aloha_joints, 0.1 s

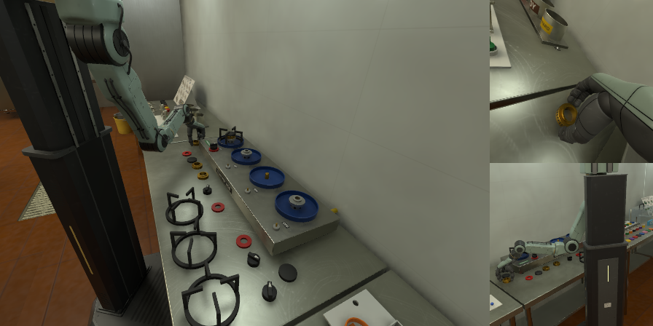R joints -93 21 81 -14 -68 23, 73 646 22, 0 0 -100, 32 95 0, 61, tips 19 16 149, 31 96 150, 8 96 150, -14 49 80. Torso joints 720. Base. Camera 579 -609 603, -12 87 -48, 99 16 4
[-1.625, 0.371, 1.406, -0.247, -1.180, 0.407, 0.53, 0.019, 0.016, 0.149, 0.031, 0.096, 0.150, 0.008, 0.096, 0.150, -0.014, 0.049, 0.080, 0.720, 0.000, 0.000, 0.000]

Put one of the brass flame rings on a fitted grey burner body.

[-1.625, 0.368, 1.402, -0.248, -1.172, 0.410, 0.46, 0.019, 0.020, 0.149, 0.031, 0.091, 0.150, 0.008, 0.091, 0.150, -0.014, 0.049, 0.080, 0.720, 0.000, 0.000, 0.000]
